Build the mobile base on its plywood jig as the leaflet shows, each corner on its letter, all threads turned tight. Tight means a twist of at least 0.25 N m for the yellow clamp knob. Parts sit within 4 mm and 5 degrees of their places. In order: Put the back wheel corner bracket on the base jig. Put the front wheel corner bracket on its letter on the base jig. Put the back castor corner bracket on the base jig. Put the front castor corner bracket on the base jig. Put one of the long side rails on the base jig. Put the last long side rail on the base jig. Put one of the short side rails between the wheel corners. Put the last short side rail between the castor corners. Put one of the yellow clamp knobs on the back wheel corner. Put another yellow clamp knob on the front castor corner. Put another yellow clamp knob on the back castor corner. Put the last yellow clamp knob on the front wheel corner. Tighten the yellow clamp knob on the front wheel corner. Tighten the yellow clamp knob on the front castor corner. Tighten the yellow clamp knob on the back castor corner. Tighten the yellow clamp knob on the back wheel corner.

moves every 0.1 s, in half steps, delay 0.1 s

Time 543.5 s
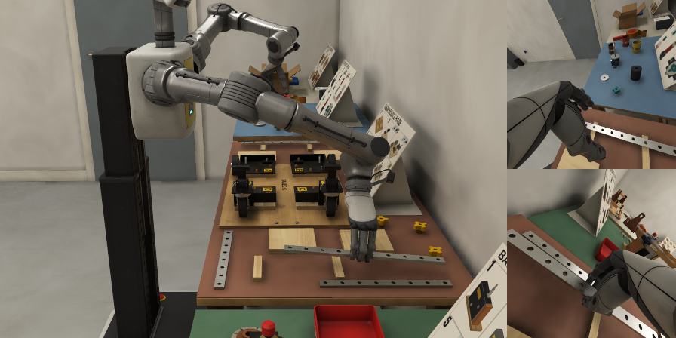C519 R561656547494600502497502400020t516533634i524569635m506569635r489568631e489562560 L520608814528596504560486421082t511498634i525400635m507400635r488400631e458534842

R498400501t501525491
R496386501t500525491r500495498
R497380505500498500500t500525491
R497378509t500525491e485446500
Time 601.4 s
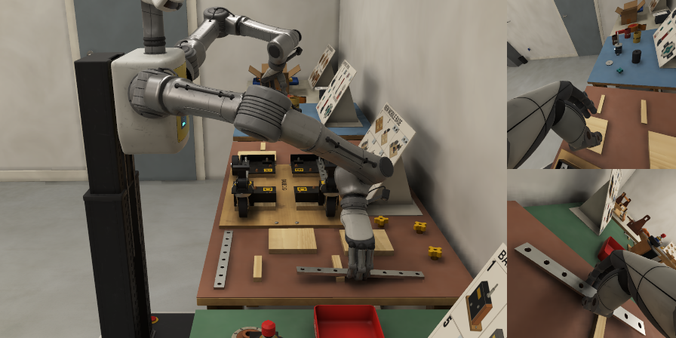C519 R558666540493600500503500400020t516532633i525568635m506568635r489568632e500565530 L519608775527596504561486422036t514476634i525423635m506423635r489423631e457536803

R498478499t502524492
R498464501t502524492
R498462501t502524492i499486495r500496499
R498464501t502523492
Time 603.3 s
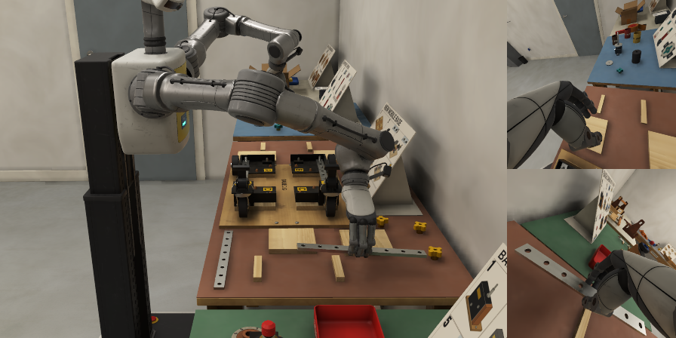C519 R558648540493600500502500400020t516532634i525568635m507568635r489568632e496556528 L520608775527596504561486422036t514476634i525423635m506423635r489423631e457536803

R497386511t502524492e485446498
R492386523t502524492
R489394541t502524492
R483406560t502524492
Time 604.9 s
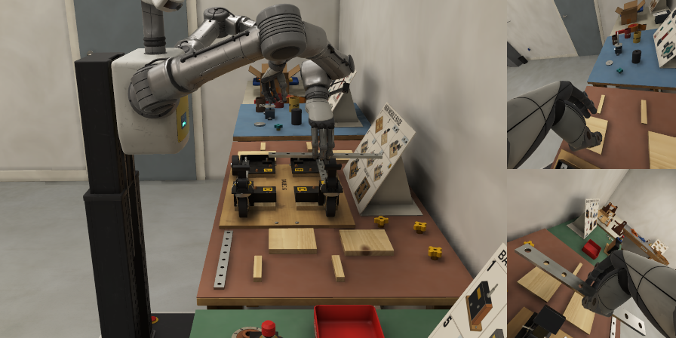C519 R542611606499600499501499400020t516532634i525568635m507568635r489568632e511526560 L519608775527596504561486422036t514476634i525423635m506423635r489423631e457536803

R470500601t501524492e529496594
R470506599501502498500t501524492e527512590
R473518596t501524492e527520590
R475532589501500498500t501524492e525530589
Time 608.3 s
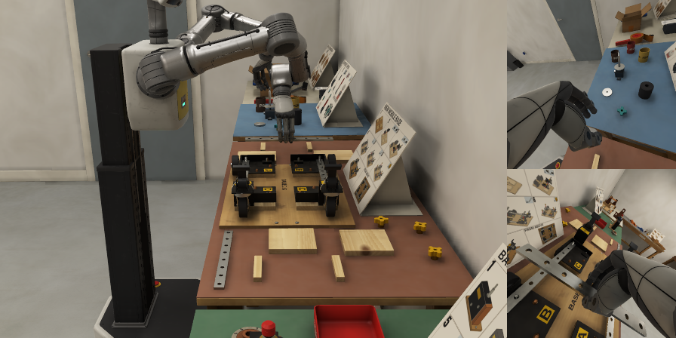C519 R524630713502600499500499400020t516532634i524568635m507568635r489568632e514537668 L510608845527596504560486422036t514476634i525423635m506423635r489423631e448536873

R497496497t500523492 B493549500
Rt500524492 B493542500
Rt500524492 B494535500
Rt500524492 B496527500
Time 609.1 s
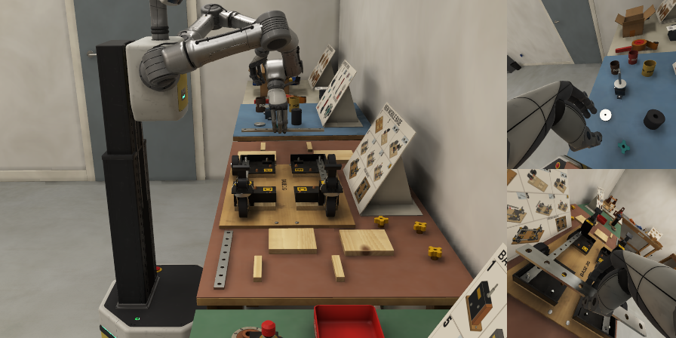C519 R520630743502600499500499400020t516532634i524568635m507568635r489568632e510537697 L507608875527596503560486422036t514476634i525423635m506423635r489423631e445536902

Rt500524492
Rt500524492
Rt500523492
Rt500524492
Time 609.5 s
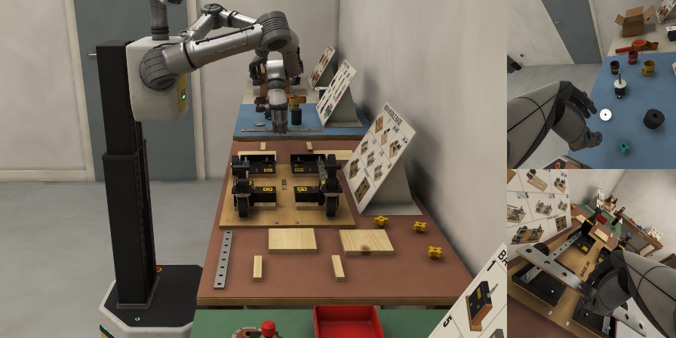C519 R520630742502600499500499400020t516532634i524568635m507568635r489568632e510537698 L507608874527596504560486422036t514476634i525423635m506423635r489423631e444536902

Rt500524492
Rt500524492
Rt500524492
Rt500524492
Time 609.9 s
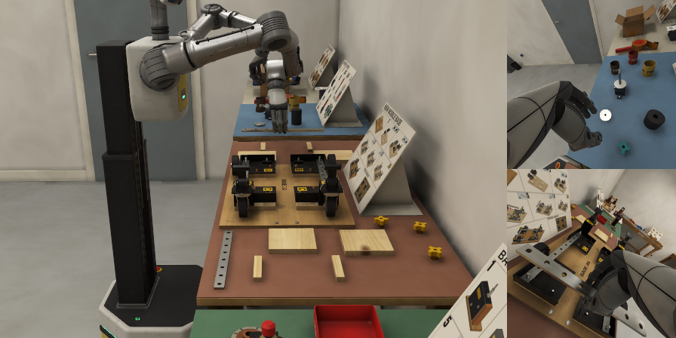C519 R520630743502600499500499400020t516532634i524568635m507568635r489568632e510537698 L507608874527596504560486422036t514476634i525423635m506423635r489423631e445536902

R498498499t500523492
R498506499t500523492
R497520497t499524492i499487496
R496542493t499524492
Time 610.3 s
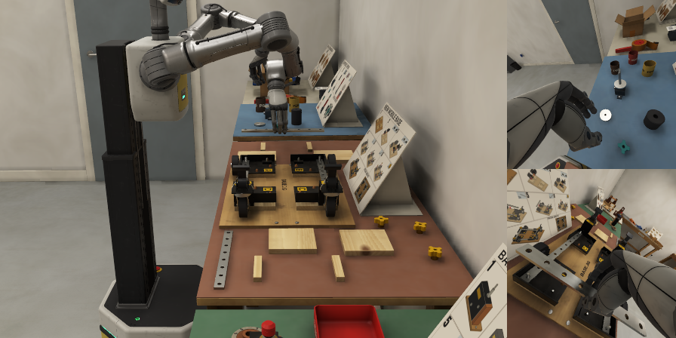C519 R520630743502600499500499400020t516532634i524568635m507568635r489568632e511537698 L507608874527596504560486422036t514476634i525423635m506423635r489423631e445536902

R497562490501500498500t499524492
R497574490t499523492m499494498
R497574490t499523492
R496556493t499523492
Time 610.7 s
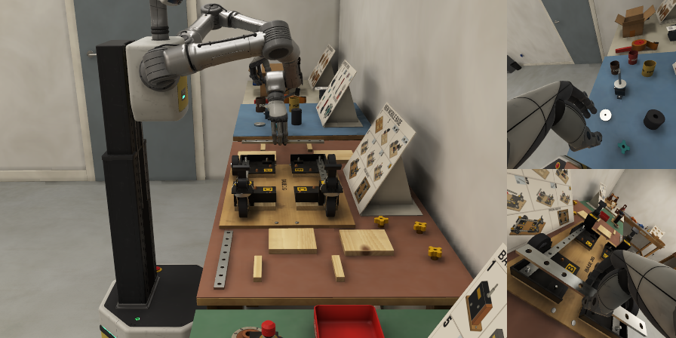C519 R520643741503600499500499400020t516532634i525568635m506568635r489568632e512546699 L507608874527596504560486422036t514476634i525423635m506423635r489423631e445536902

R496534495t499523492
R497514497t499523492
Rt499523492
Rt499523492
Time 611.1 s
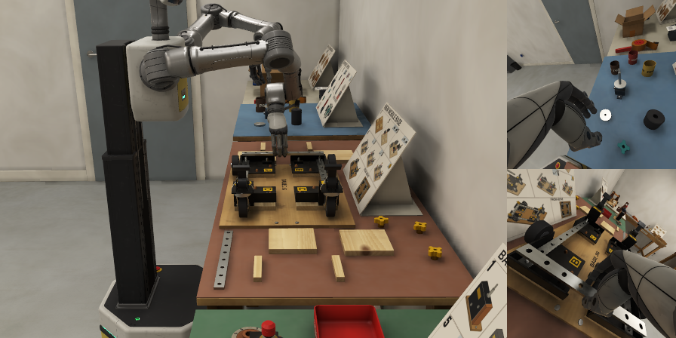C519 R520652741503600499500499400020t516532634i525568635m506568635r489568632e514552700 L507608874527596504560486422036t514476634i525423635m506423635r489423631e445536902

Rt499523491
Rt499523491
Rt499523492
Rt499523492
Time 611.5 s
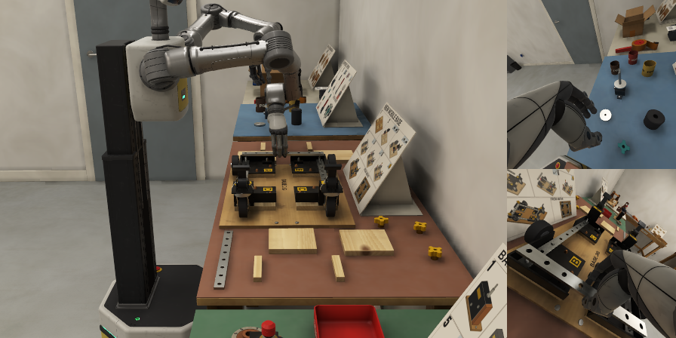C519 R520652741503600499500499400020t516532633i525568635m506568635r489568632e514552700 L507608874527596504560486422036t514476634i525423635m506423635r489423631e445536902

Rt499523492
Rt499523492
Rt499523492
R498496499t499523492
R496504501499500498500t498523492
R497512503498498499500t498523492
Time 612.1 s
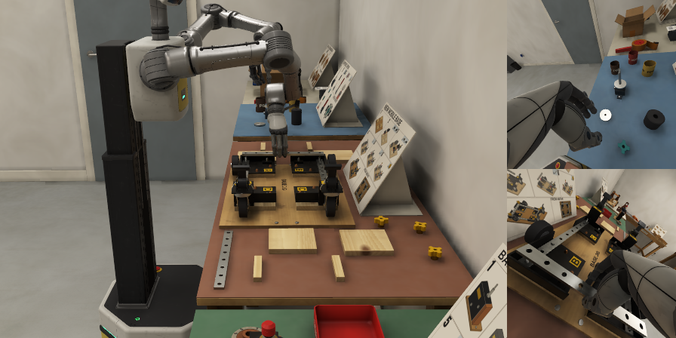C519 R520652741503600499500499400020t516532634i525568635m506568635r489568632e514552700 L507608874527596504560486422036t514476634i525423635m506423635r489423631e445536902

R498518501t498523492
R499518498t498523492
R498518499t498523492i498486495
R498516499t498523492
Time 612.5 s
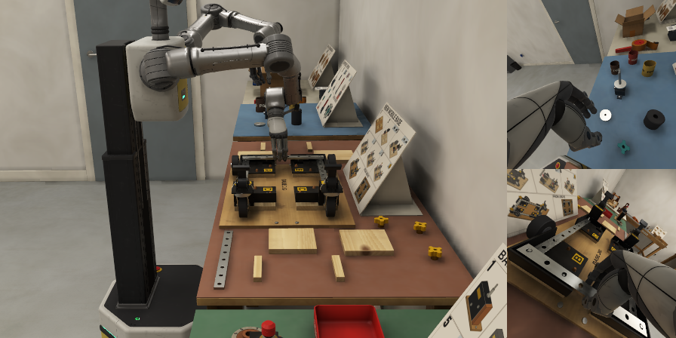C519 R520657741503600498501498400020t516532634i525568635m506568635r489568632e514555702 L507608874527596504560486422036t514476634i525423635m506423635r489423631e445536902

R497510497t498523492
Rt498523492i499486495
Rt498523492
Rt498523492
Rt498523492
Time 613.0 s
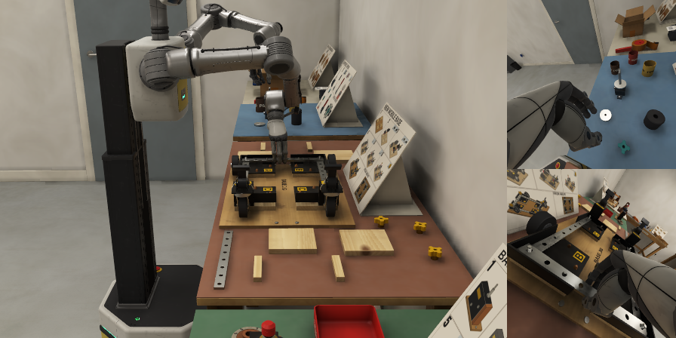C519 R520659741503600498501498400020t516532634i525568635m506568635r489568631e514557703 L507608874527596504560486422036t514476634i525423635m506423635r489423631e445536902

Rt498523492
Rt498523492
Rt498523492
R498500499t498518495i499490497m500495499r500497499
Rt499506498i500497499m500498499r500499500
Rt500499500i500501500m500501500r500501500
hold
Ri500501500m500501500r500501500
Rt500499500i500501500m500501500r500501500
Rt500497500i500503500m500503500r500503500
Rt499494500i500507500m500506500r500508500
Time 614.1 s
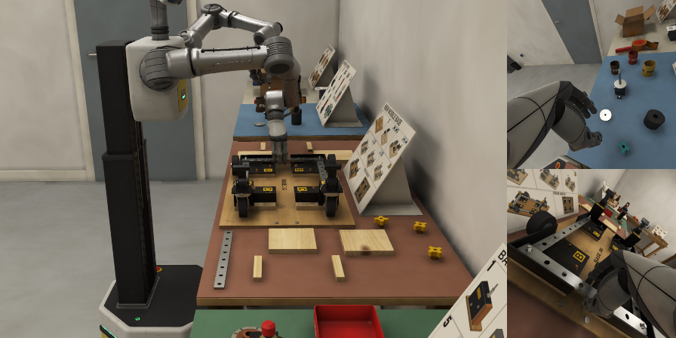C519 R520659741503600498501498400024t515530634i525570636m506570635r489569632e514557703 L507608874527596504560486422036t514476634i525423635m506423635r489423631e445536902

Rm500506500
Rt500497500
hold
R499486498
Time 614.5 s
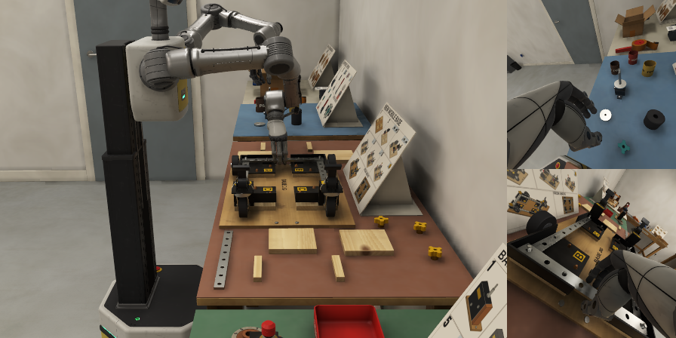C519 R520659741503600498501498400036t514525634i525577636m506576635r489577632e514557703 L507608874527596504560486422036t514476634i525423635m506423635r489423631e445536902

R499474498m501500500
R498464499
R496466499
R498478499
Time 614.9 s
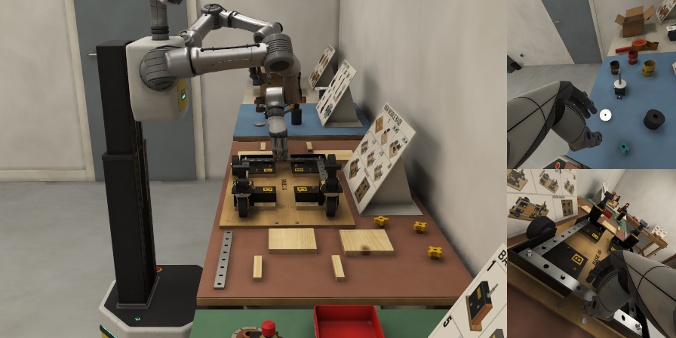C519 R520655741503600498501498400036t514524634i525577636m507576635r489577632e514554702 L507608874527596504560486422036t514476634i525423635m506423635r489423631e445536902

hold
hold
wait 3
Rt499497501i499505501m499496498r500499499
Rt498486502i497517502m499482486r499486493
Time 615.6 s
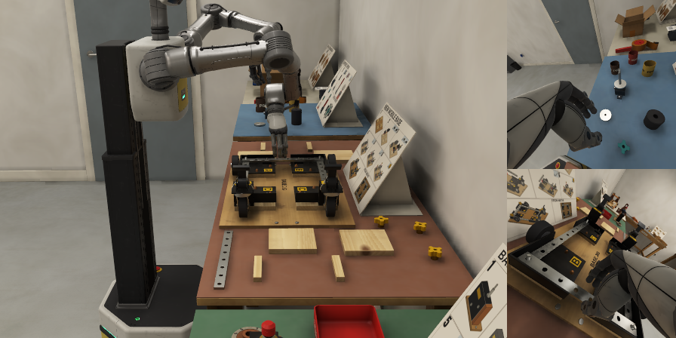C519 R520652741503600498501498400036t514524634i525577636m507576635r489577632e513553701 L507608874527596504560486422036t514476634i525423635m506423635r489423631e445536902

Rt496478502i495524501m499472466r499471475
Rt495471498i494527498m500476457r500468452
Rt497478497i494518497m501489466r500482454
Ri496511497m501498479r501495467
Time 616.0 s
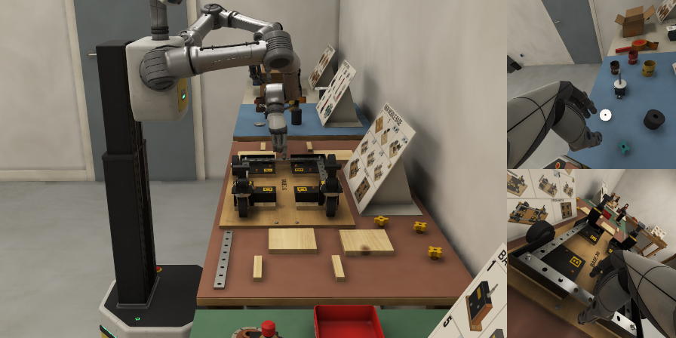C519 R520652741503600498501498400056t511503636i520601637m506549602r488548605e513553701 L507608874527596504560486422036t514476634i525423635m506423635r489423631e445536902

Rm501499492r501501487
Rm500500495r501500494
hold
Rm500501498
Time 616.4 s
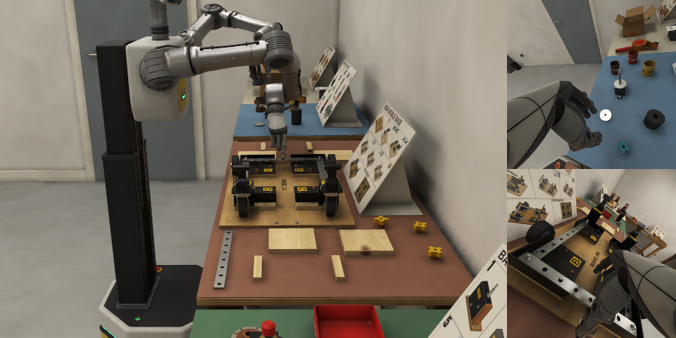C519 R520652741503600498501498400074t509490633i517612634m506547581r490543572e513553701 L507608874527596504560486422036t514476634i525423635m506423635r489423631e445536902

Rt500501501i500498501
R498490494t501507501i500491502
R500480487499502498500t502510501i500488501
R503476474500506500500t502510500i500487500
R507480460500510500500t501507500i500490499
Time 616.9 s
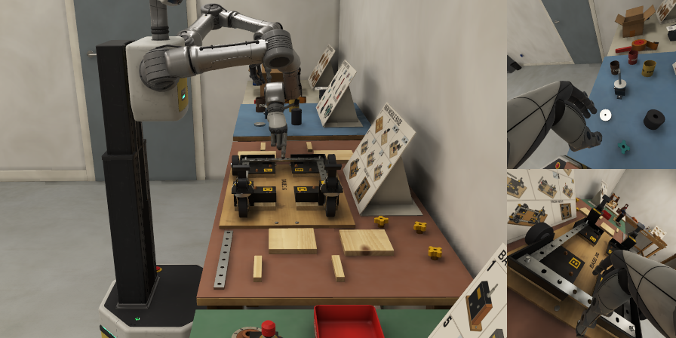C519 R520650740504600498500498400062t510497634i517602636m507547580r490543572e513550699 L507608874527596504560486422036t514476634i525423635m506423635r489423631e445536902

R510486451500512500500i500490496
R511490447500512500500t501502498i500490492
R512494444502512499500t501505500i500490490
R512496444502512499500t502508496i500491492
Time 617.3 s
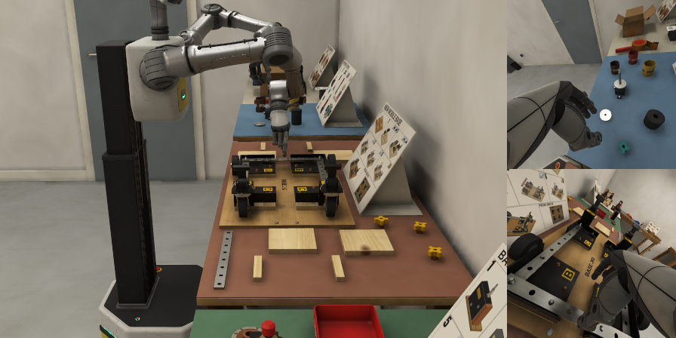C519 R523647730503600498492498400048t511503634i517587629m507547580r490543572e513548689 L507608874527596504560486422036t514476634i525423635m506423635r489423631e445536902

R513496440500514500500t502510493i500491496e494490458
R513498433500516500500t503511490i500496499e492492452
R517498419500518500500t502510492i500497500
R522498399500522500500t502510495i500498500
